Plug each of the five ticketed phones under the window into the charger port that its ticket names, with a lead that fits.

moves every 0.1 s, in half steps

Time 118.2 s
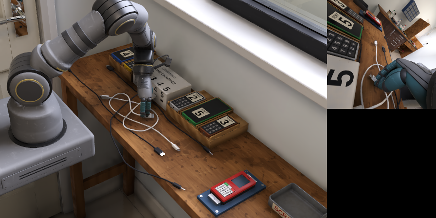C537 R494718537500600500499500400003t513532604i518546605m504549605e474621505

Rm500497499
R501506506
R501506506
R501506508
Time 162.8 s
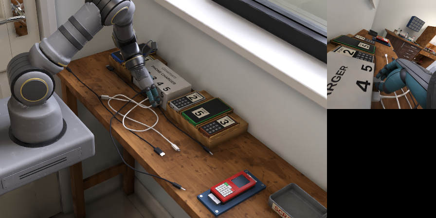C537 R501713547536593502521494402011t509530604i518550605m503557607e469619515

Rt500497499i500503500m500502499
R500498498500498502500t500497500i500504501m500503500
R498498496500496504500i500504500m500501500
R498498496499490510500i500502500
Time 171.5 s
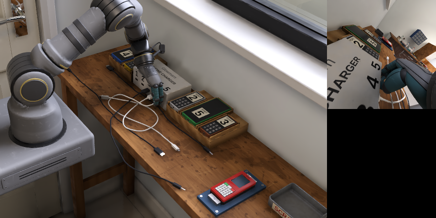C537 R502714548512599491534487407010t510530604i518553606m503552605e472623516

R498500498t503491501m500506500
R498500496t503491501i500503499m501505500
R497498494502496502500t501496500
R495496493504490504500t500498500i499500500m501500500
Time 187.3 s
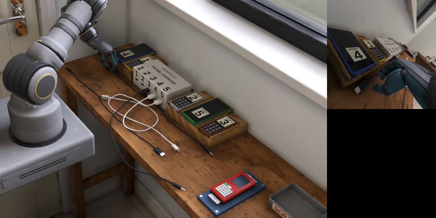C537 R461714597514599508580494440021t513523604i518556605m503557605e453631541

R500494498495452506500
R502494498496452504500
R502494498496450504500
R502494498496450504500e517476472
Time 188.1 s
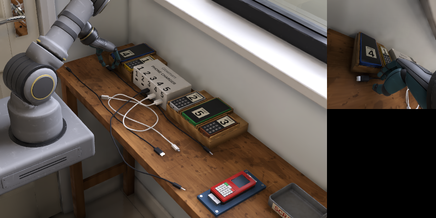C537 R460713597504600508600496495021t513523604i518556605m503557605e457622533

R500494498494452503500
R500496498494452503500
R498496500494452501500
R498496500494450501500
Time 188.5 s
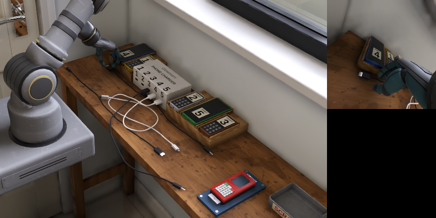C537 R460712597501600505597498522021t513523604i518556605m503557605e459619528

R498496500494450501500
R496498500494452501500
R496498500494454499500
R496498500496462500500
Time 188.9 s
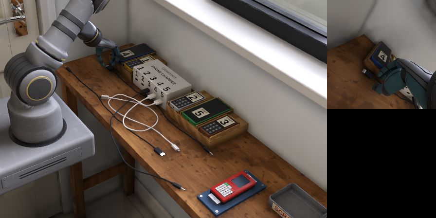C537 R459712597500600501588500548021t513523604i518556605m503557605e460616524

R496498498498472500500
R498498498
hold
hold
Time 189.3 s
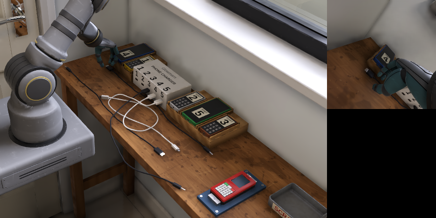C537 R459712597500600500581500558021t513523604i518556605m503557605e460615522

hold
R504498498500506500500
R504498498502514500500
R506498499504526500500
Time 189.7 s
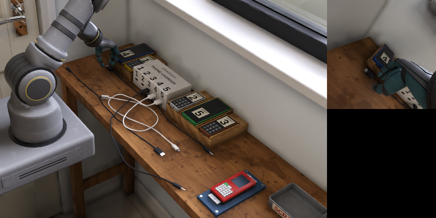C537 R459711597500600501584500555021t513523604i518556605m503557605e460615522

R506498497504536500500e501512514
R506498497506544501500
R506498499506548501500
R506498499506548501500
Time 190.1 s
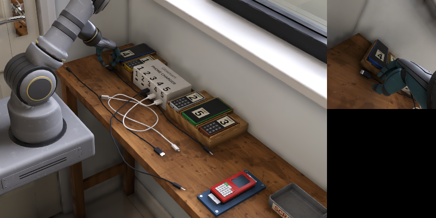C537 R460711597500600504594499533021t513523604i518556605m503557605e459617525

R506500499506548501500
R506500499506548499500
R506500501506550499500t500496500i500504500m500503500
R506500501506550497500t500494500i500506500m500506500
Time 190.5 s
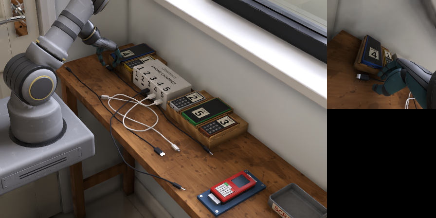C537 R461711597501600507599498510022t513522604i518557605m503557605e458619529

R506500501506550497500
R506502501506548497500
R504502500506548497500
R504502500506548497500
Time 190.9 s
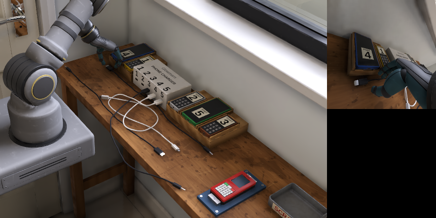C537 R462712597506599510598496478033t512517604i518562605m503562605e456623534

R504502502507548495500
R504502502505548494500
R504502502505548494500
R504502502505548494500
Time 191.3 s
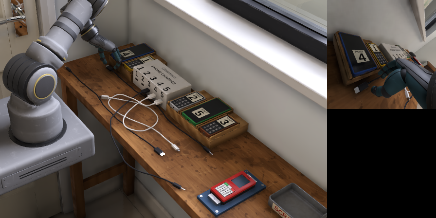C537 R462712598512599510588495453033t512517604i518562605m503562605e455627538

R504502502505548494500
R504502502505548494500
R506502503503550494500
R504502502503550494500
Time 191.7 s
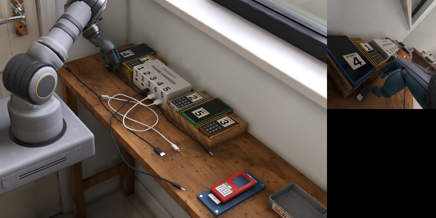C537 R463713598517598509574493433033t512517604i518562605m503562605e452632543

R504502502503548494500
R504502502503546494500
R504502502503542494500
R506502503501530494500
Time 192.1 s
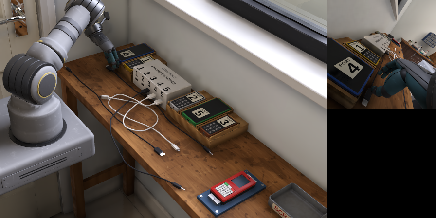C537 R464713599522597504551492414033t512517604i518562605m503562605e450639547

R506502503500520496500
R506502501
R506502501
R506502501
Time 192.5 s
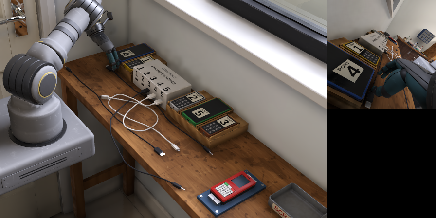C537 R465714599524597503546491411033t512517604i518562605m503562605e449641548

R506502503
R504502502
R504502502
R504502500
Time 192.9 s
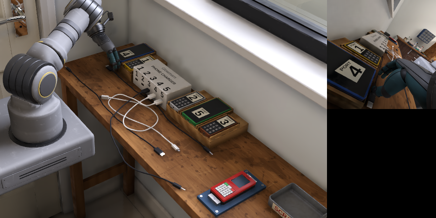C537 R465714600524597503546491411033t512517604i518562605m503562605e449642548

R504504500
R504504500
R504504500
R504504500
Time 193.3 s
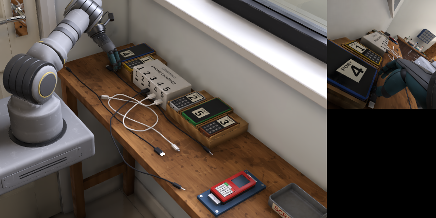C537 R466715600524597503546491411033t512517604i518562605m503562605e449643549

R504504500
R504504500
R502504498
R502504498
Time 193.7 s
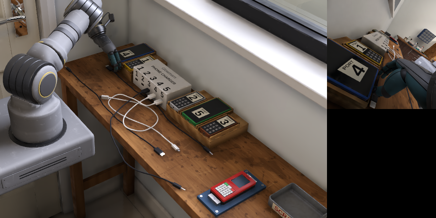C537 R466716600524597503546491411033t512517604i518562605m503562605e449644549

R502504498
R502504498
R502504500
R502506500
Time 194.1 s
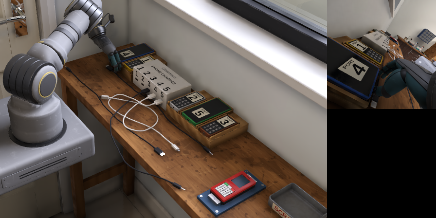C537 R466717600524597503546491411033t512517604i518562605m503562605e449644549

hold
R502504498
hold
hold
hold
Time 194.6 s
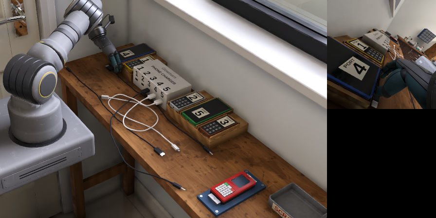C537 R466718600524597503546491411033t512517604i518562605m503562605e449645549

R500500498
R500502498
R502504498
R502506498
hold
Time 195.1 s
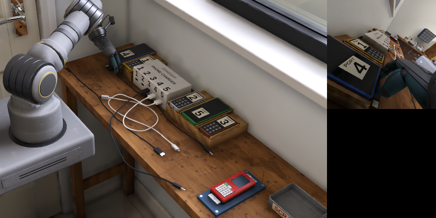C537 R466718600524597503546491411033t513517604i518562605m503562605e449645549

R502504500
R502504500
R502506500
hold
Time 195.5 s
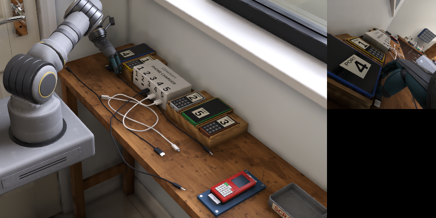C537 R466719601524597503546491411033t512517604i518562605m503562605e449646550

R500504498t500499501
R500504498
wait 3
R500506498t500498500
R498506496
R495504493
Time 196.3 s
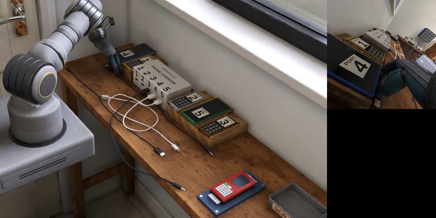C537 R466719600524597503546492411032t513517605i518562605m503563605e449646549

R491504491
R489504489
R487504489t497498500
R485504486
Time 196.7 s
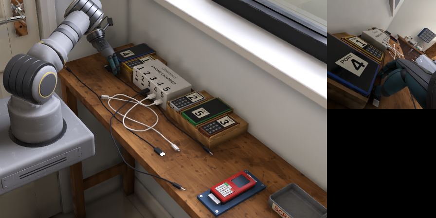C537 R465719599524597503546492411033t515516605i518562605m504562605e449645549

R483504486t496498500
R485504486t496499500
R487504489t495499500
hold
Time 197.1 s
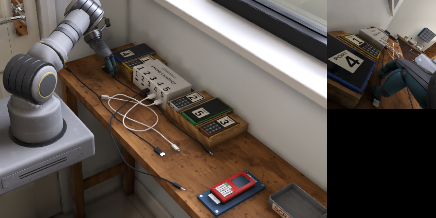C537 R462719598524597503546492411034t514516605i518562605m504562605e449643549

hold
Rt495500500
R496504498
hold
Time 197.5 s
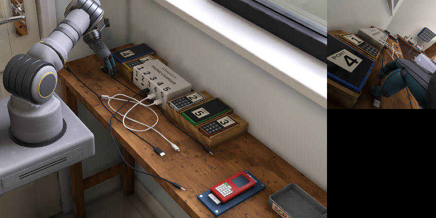C537 R462719597524597503545492411034t513516605i518562605m503562605e450643548

hold
hold
hold
hold
